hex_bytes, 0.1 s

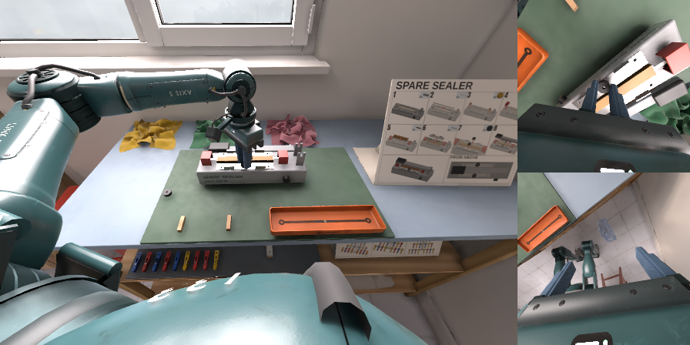R 419 134 106, -1 100 0, 95 1 -31, 110. L -40 343 389, 0 100 1, -62 0 78, 21. Base. Head 18 45. Camera 439, 0 71 71, 100 0 0

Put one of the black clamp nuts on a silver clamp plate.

800800800800800800000800800800800800800AC7800800800800800
